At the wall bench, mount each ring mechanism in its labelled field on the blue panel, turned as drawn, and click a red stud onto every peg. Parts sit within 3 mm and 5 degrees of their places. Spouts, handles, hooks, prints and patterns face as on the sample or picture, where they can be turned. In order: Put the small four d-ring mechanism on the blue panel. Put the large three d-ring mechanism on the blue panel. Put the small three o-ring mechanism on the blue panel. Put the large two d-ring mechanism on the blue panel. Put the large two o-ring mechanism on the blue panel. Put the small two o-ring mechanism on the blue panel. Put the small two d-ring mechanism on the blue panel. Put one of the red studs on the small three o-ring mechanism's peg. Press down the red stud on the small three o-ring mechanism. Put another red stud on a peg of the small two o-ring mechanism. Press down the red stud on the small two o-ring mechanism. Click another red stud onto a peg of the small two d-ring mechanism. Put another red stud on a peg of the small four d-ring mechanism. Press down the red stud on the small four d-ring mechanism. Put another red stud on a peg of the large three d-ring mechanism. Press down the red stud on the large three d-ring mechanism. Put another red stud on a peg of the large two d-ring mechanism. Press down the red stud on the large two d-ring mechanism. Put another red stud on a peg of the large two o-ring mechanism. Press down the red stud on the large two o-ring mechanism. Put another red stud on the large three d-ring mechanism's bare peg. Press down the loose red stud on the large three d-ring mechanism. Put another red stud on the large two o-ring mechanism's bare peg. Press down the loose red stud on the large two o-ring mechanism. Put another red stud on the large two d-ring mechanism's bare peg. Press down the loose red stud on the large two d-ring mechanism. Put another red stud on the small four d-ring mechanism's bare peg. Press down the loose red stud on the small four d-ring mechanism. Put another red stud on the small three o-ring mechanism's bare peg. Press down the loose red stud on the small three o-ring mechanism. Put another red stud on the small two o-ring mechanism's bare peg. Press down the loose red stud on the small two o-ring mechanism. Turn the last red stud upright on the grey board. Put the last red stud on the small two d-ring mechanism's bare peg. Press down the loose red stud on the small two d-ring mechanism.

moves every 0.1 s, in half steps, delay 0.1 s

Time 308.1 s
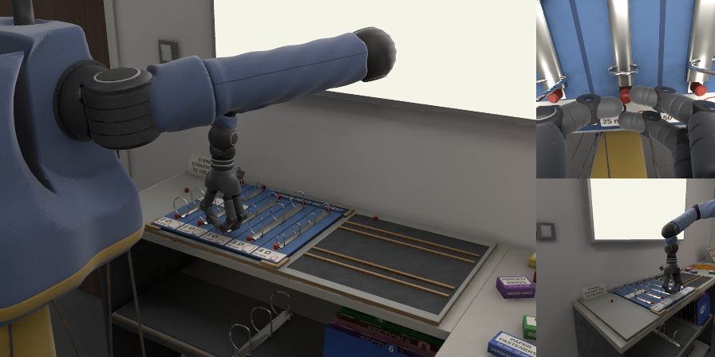C522 R466696653495600495573500432001t500485660i515514662m485503657e553568605

R473496504t500497499i500503499m500512502
R472500506i500501499m500509503
R482504503m500505502
R494508501
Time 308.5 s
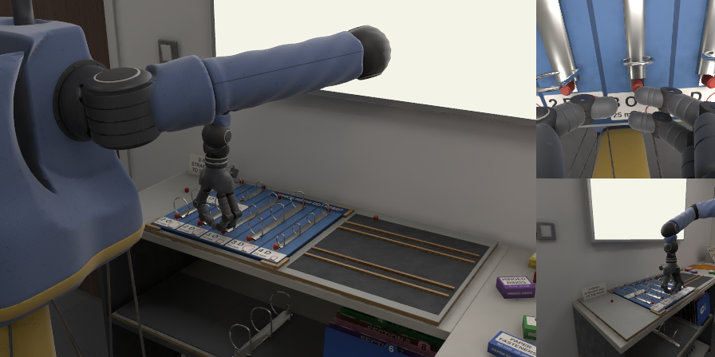C522 R461696654495600495573500432015t500480659i515519661m485515659e551568610

R498510499
R498512499i500500501
R497514500
R496516499
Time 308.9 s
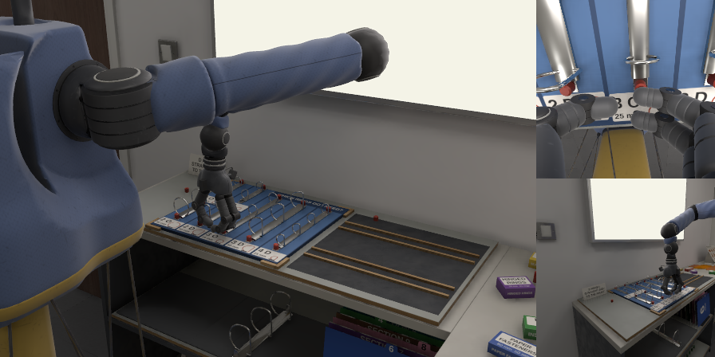C522 R461697654496600495573500432015t500480659i515517657m485517659e551570610

R496518499i500502505
R496522499
R496524499i500503508
R494524501i500504510
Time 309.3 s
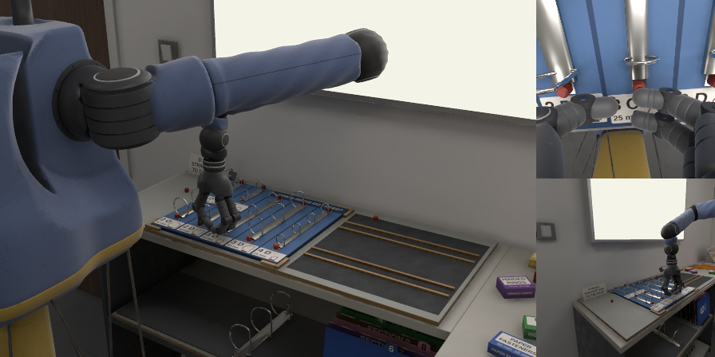C522 R461698654497600496573499431014t500480659i515516655m485517659e550570611

hold
Ri500505512
Ri500506513
Ri500506514
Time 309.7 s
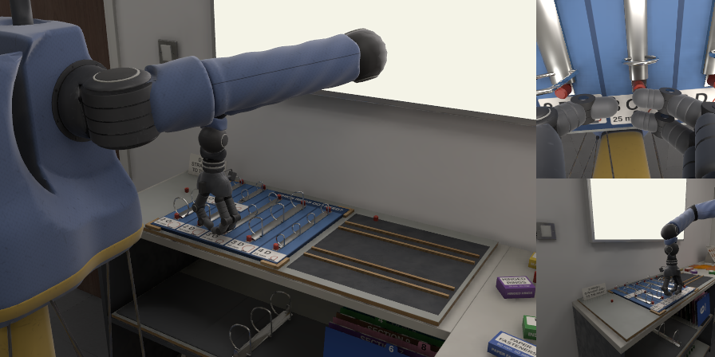C522 R461698654498600496573499431014t500480659i515516654m485517659e550570612

R494522501t500497500i500511514m500504501
R494510501i500513514
R496492502i500514514
R499472502498502506500i500514512e512484476
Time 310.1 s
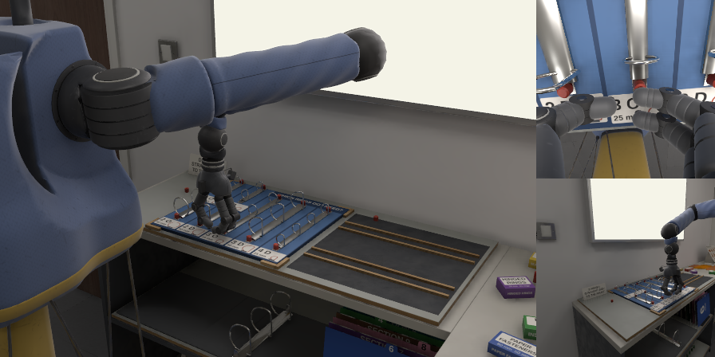C522 R461697654498600496573499431018t500478659i515517658m485520660e550570612

R501452498498506506500i500513509m500501500e515468469
R510436498499518504500i500507502e518460458
R519430502500530503500i500495493e523460449
R533440506497536503500i500492491e528470440
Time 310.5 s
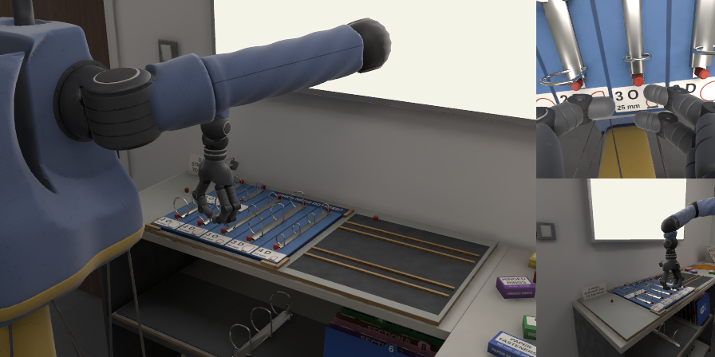C522 R462688654495600495568500427026t500477659i515530670m485521660e552563607

R548452510497536503500i500493493e525478438
R558472514497536503500
R564486516499536502500
R566498514499536502500
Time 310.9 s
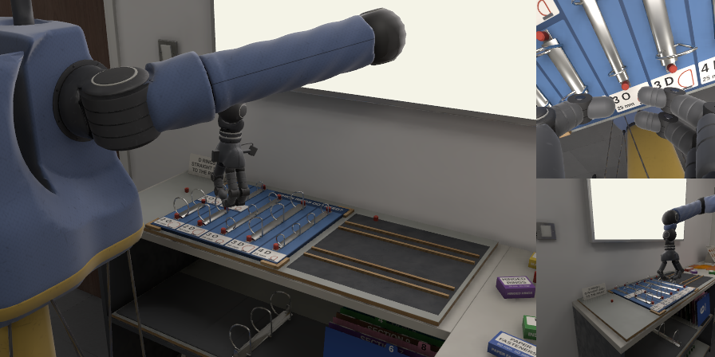C522 R472678656491600496546501411022t500477659i515522661m485521660e557557594

R567504513499536502500
R567508513499536502500
R567508516500536500500e518512453
R567508516500536500500e515510456
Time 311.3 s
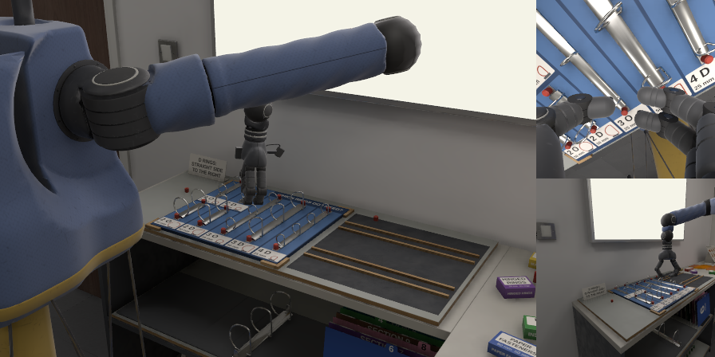C522 R487679660488599498520500402022t500477659i515522661m485521660e562560582

R566508514500536500500
R568508511502536501500
R567508513502536501500
R567508513500536500500
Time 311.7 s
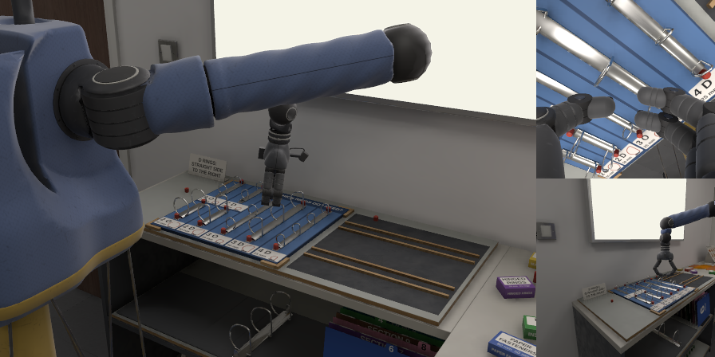C522 R503681663487599501492500400022t500477659i515522661m485521660e565563573

R566508514500536500500
R566508514502536501500
R568508514502536501500e507512469
R568506514503536500500e505510471
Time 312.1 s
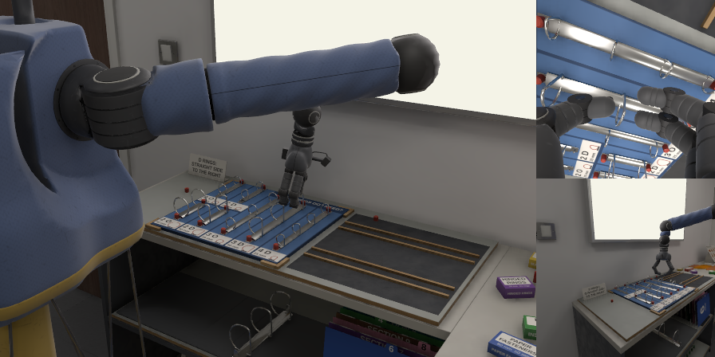C522 R518683666486599505465499406022t500477659i515522661m485521660e567566565

R566506514503536500500e504514475
R565508511502536501500e504516480
R567508513502536501500
R566508514503536500500
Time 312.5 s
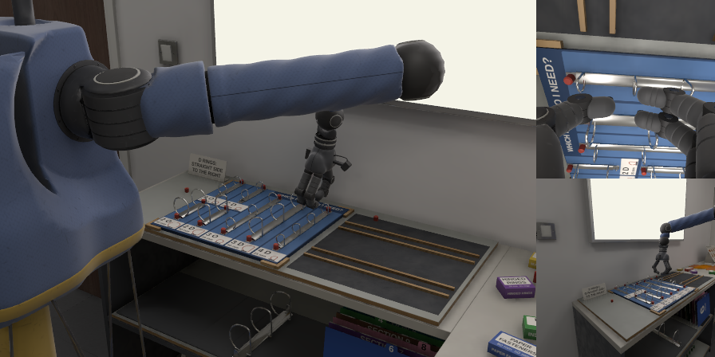C522 R533685669486599509441500420022t500477659i515522661m485521660e568568560

R566506514503536500500
R567506513503536500500
R567508513503536500500
R566508514503536500500
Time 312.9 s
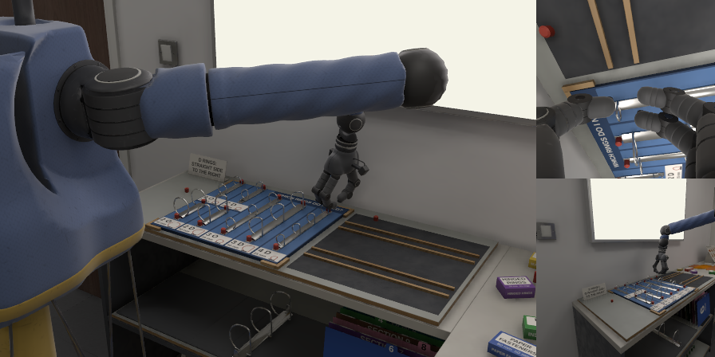C522 R549688673488598514421500439022t500477659i515522661m485521660e569572557

R566508514501536498500
R564508513501536498500e500510503
R563510515503536500500e500512503
R561514513503534500500e502518501
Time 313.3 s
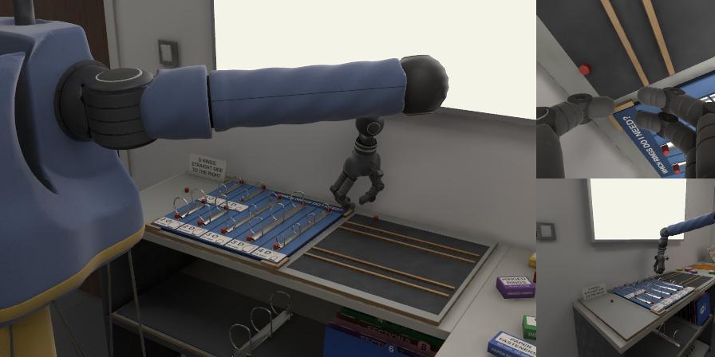C522 R564690676492598518407499463022t500477659i515522661m485522660e569574556

R554520510503532500500e502520504
R538522507501520498500e501522508
R521518506e501518511
R504514501e502512504
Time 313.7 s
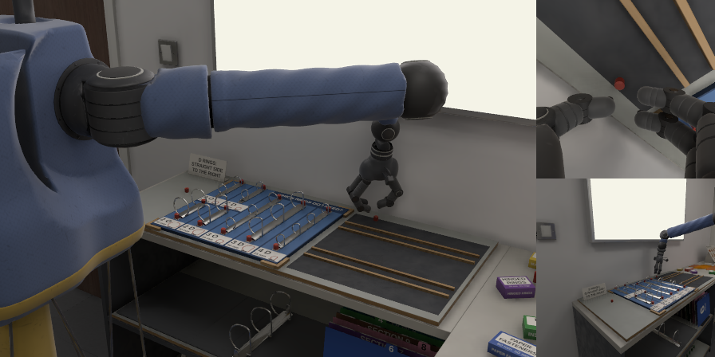C522 R576695679496598521401499484022t500477659i515522661m485521660e569577557

R500498500
R498494499501502498500
hold
hold
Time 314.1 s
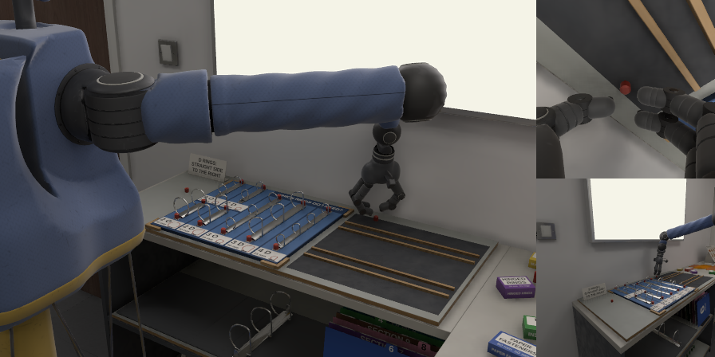C522 R577696679497598521401500485022t500477659i515522661m485521660e569578558

hold
hold
R496506499t500504500i500494500m500495500e501500508
R497512497
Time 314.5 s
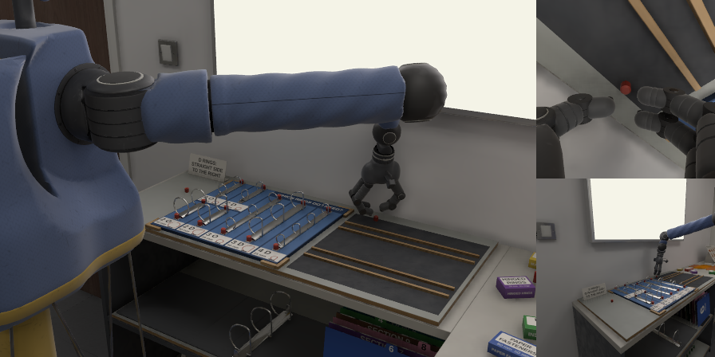C522 R577697679497598521401500485022t500477659i515522661m485521660e569578558

R498514499t500504500i500494500m500495500
R497516497t500503500i500494500m500495500
R498510499t500503500i500494500m500495500
R498506499t500504500i500494500m500495500
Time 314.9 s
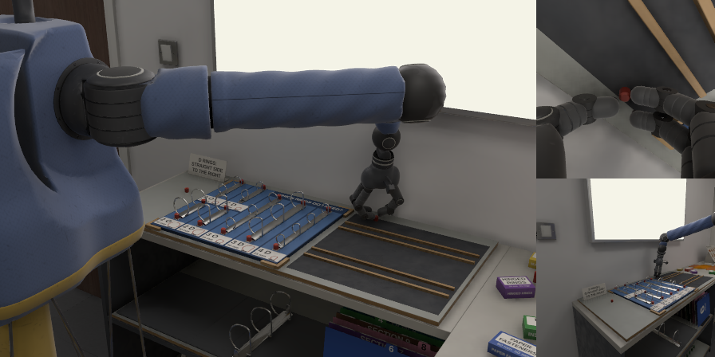C522 R577701679497598521401500485010t500482659i515514661m485515660e569579558

R497500500t500504500i500494500m500495500
Rt500499500i500499499m500495500
Rt500502498i500497497m500499499
Rt500505497i500494496m500498498
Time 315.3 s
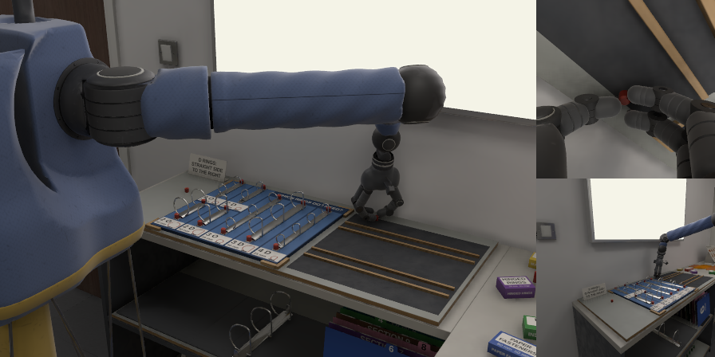C522 R577701679497598521401500485004t500483659i515511661m485509660e569579559

Rt500509495i500492495m500496496
Rt500509495i500491495m500495497
Rt500509495i500490495m500496498
Ri500489494
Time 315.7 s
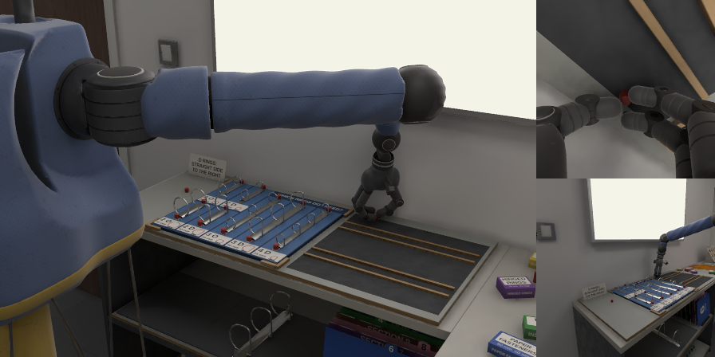C522 R577701679497598521401500485002t500485658i515512661m485505657e569580559

R497496500i500488494
R496482499
R492462501500496500500
R479440506500486500500t500507496i500488494
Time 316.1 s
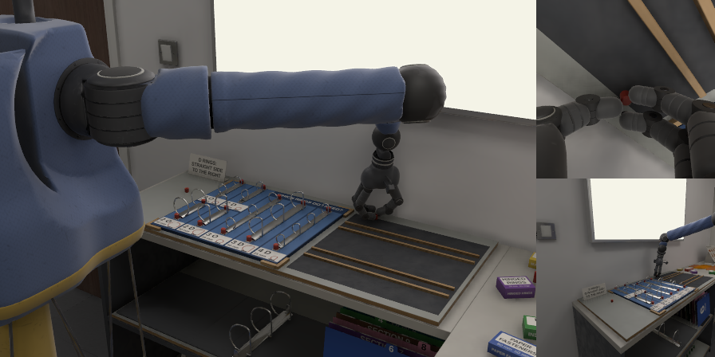C522 R577699679497598521401500484001t500485658i515513662m485504656e569579558

R462430513500474500500t500505498i500490495m500502502
R442436520500468500500t500504498
R426452525498464499500t500505497m500501501e494472533
R416468530498464499500t500506497i500490495e493480541
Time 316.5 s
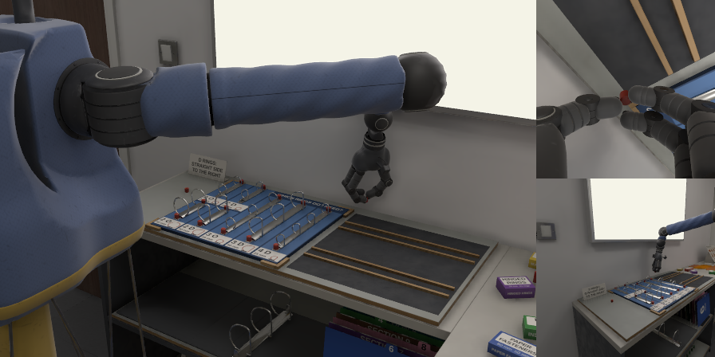C522 R567686682493598520406500465001t500485659i515512662m485505658e568573559

R412480532499464502500e492488545
R412488529499464502500t500507496i500489494m500499499e491488547
R409490530500464500500t500504498i500491495m500501500
R411488531500464500500m500501501
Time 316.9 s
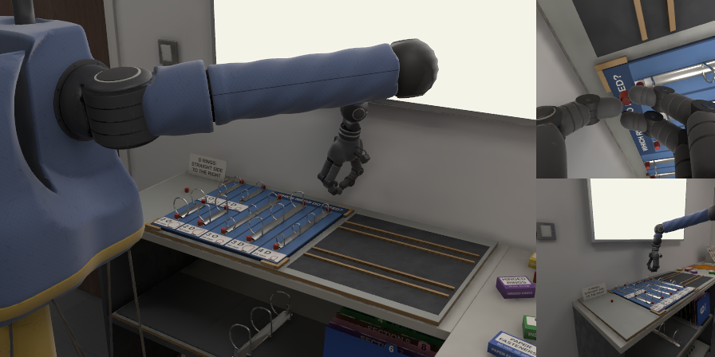C522 R549683689488598517419501441001t500485659i515512662m485505658e567568568

R411486531499464502500
R408488531499464502500
R410488532500464500500e482486557
R411488531502462501500
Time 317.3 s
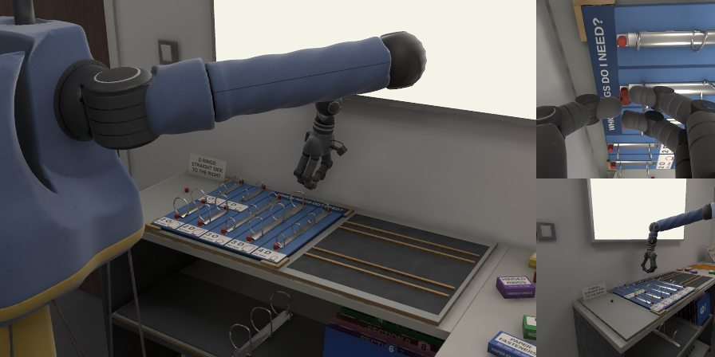C522 R529681695484598513439500421002t500485659i515512662m485506659e563567580

R411488531500462500500
R411488531500464500500
R410488532499466502500
R409490530499464502500e468488569
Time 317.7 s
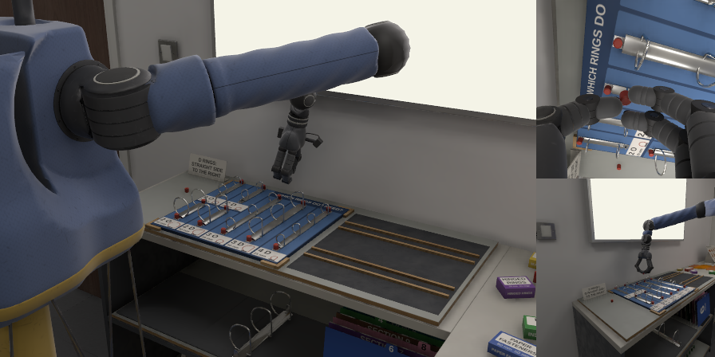C522 R510679702481598508463500407002t500485659i515512662m485506659e558563594

R409490530500464500500e465486569
R411488531502464501500e460486568
R411488531502464501500e458488569
R411488531500464500500e455494572
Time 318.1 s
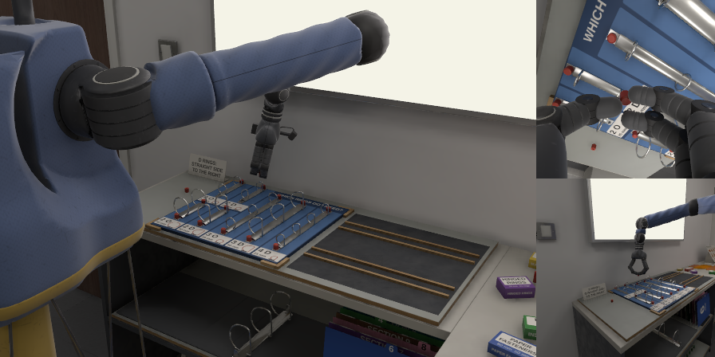C522 R491677709479598502490500401002t500485659i515512662m485506659e550560609

R410488532500464500500e452494572
R408498531500464500500e445496574
R412510529500464500500e441498573
R422530527500464500500
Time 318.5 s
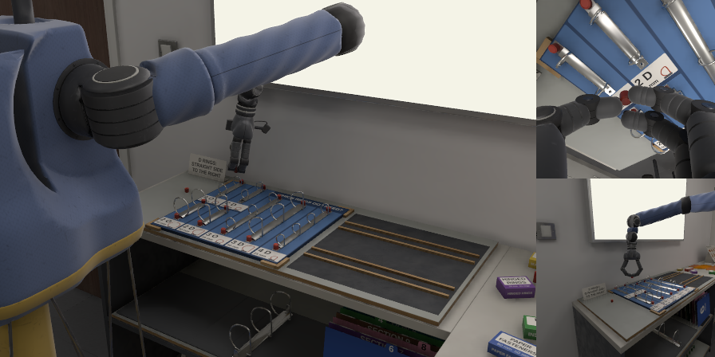C522 R471677716480598496518500402002t500485659i515512662m485506659e539557625

R434550521500466500500
R456562513502470501500
R477560507502474501500t500505497i500490494m500499499
R489546501503484500500t500506497i500489494
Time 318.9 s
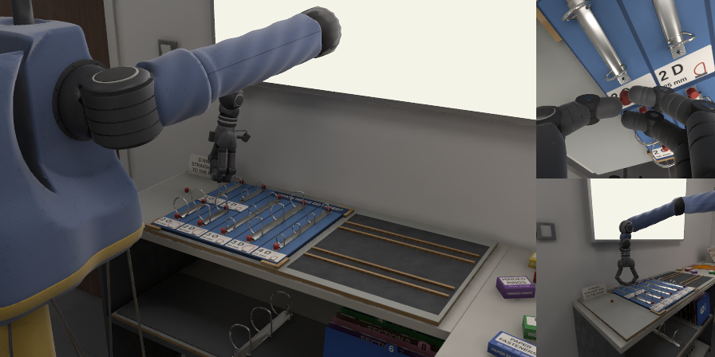C522 R459688720481598491541500409002t500485659i515512662m485506659e528561639

R493532499i500489493m500498499
R497514500
hold
hold
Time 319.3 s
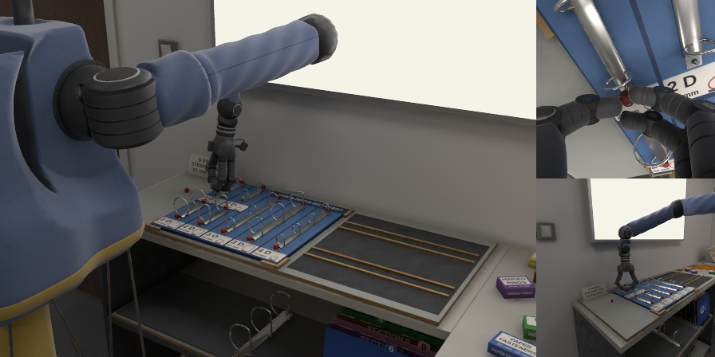C522 R458694720481598491546501411001t500485659i515512662m485504658e526565642

hold
R498500499
R498504499
R498508499
R498508499
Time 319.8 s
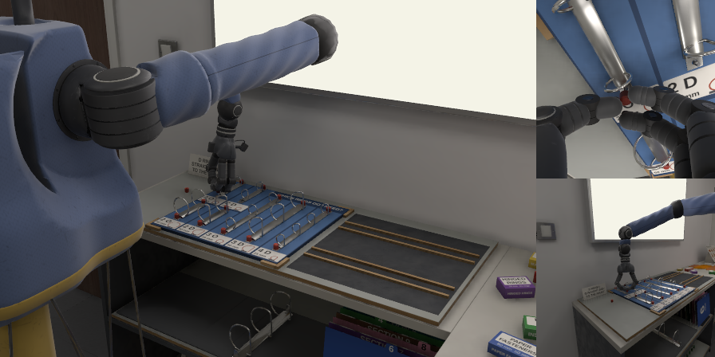C522 R459695720481598491545501411001t500485659i515512662m485504657e526566641

R498506499
R497506500
R497508500
R497506500
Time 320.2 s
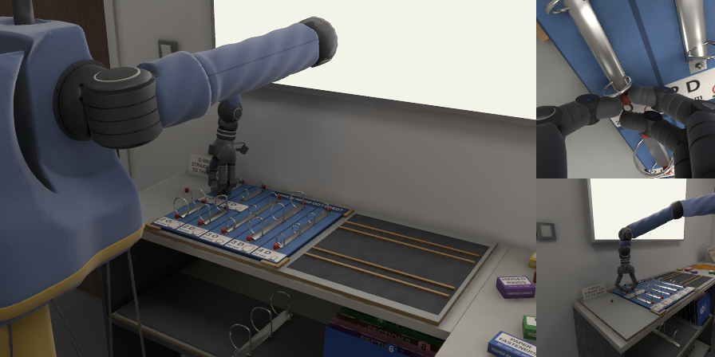C522 R459697720481598491545501411001t500485659i515512662m485504657e526567642

Rt500504498i500491494m500502501
hold
Ri500490494
Ri500491495
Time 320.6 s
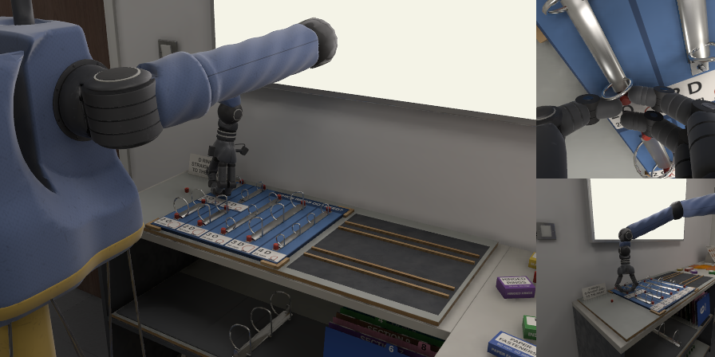C522 R459698720481598491545501411002t500485659i515512662m485505658e526568642

Rt500502499i500496498
R498496499t500499500i500501500
R498488499t500498500i500502500m500501500
R496482499t500496500i500503500m500503500
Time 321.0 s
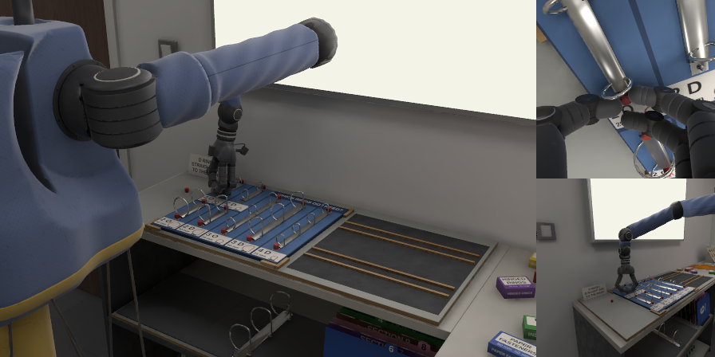C522 R459698720481598491545501411002t500484659i515512662m485506658e526568642

R490480502t500494500i500507500m500510501
R482486506t500497499i500505499m500510501
R474492510t500500499m500508501
R470498512
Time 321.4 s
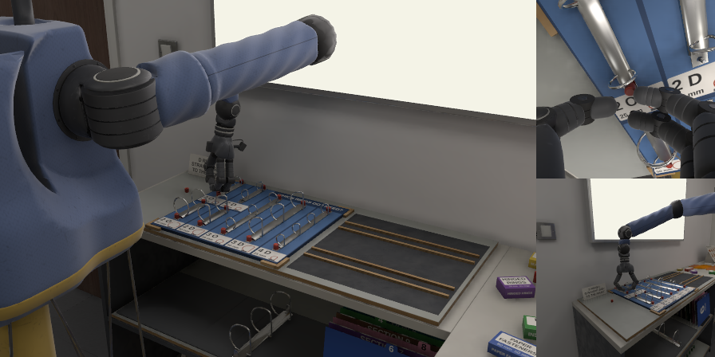C522 R456695721482598491545501411015t500479659i515518661m485515659e525566642

R477504507t500501500m500502501
R489508501
R496510499
R497510497
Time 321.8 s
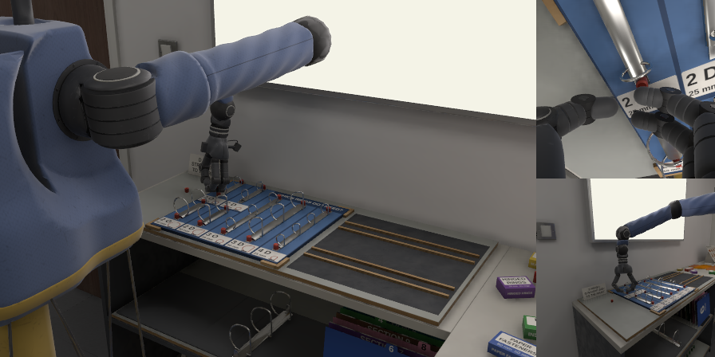C522 R453696723482598491545501411015t500480659i515518660m485517660e522567645

R497514497i500500501
R498516499
R498518499i500503504
R497520497i500506507
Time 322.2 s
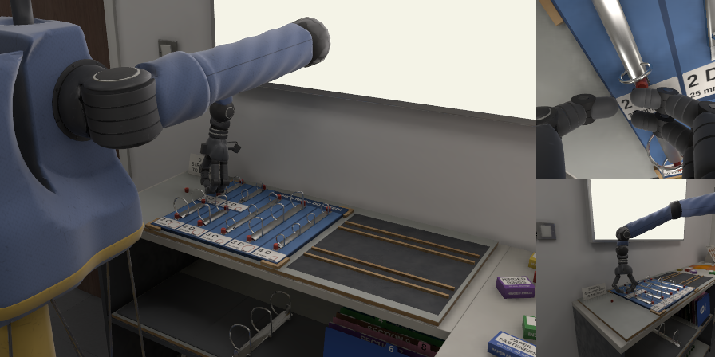C522 R453697722482598491545500411013t500480659i515514655m485517660e522568645

R497522497i500507508
R497524497i500508510
Ri500510511
Ri500512513
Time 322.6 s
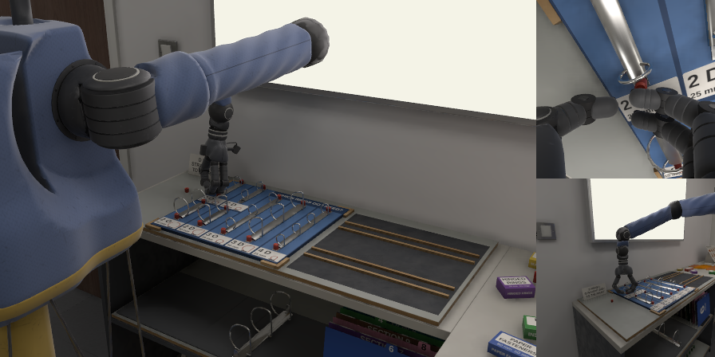C522 R453698722483598492545500411012t500480659i515513653m485517660e521568646

Ri500513514
Ri500515515
Ri500516515
R497526497i500517516
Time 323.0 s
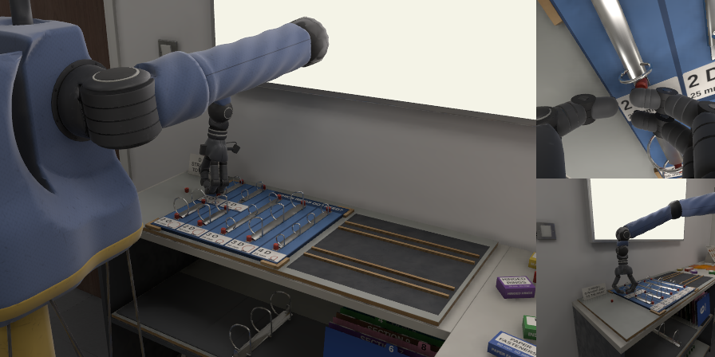C522 R453697722484598492545500411012t500481659i515513655m485517660e521568646

R498530496i500518516
Ri500518516
R498530496i500519515
Ri500520515
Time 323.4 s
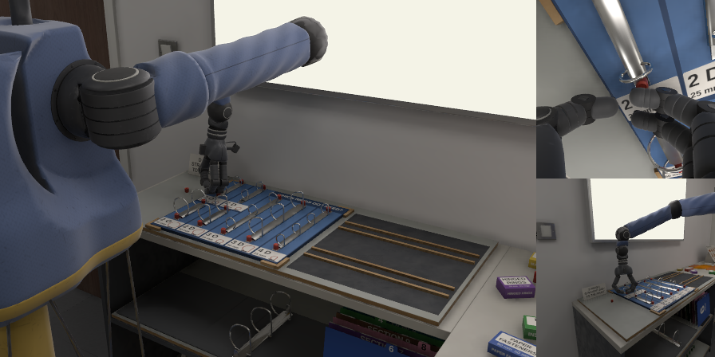C522 R453697722484598492545500411012t500481659i515513656m485517660e521568646

Ri500521515
Rt500499500i500522515m500502500
R500518497t500496500i500526515m500504500
R501500498i500527515e509500492
R488488506501500506500t500498500i500527513e501494498
